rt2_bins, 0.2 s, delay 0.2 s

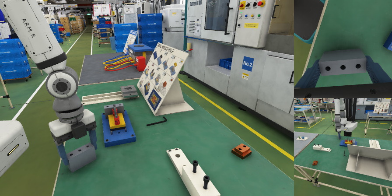R 373 114 43, 0 0 -100, 71 70 1, 80. Base. Camera 598 -315 405, -4 91 -40, 100 2 -4

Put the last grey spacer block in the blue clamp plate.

0 145 131 144 127 128 119 93 128 128 128
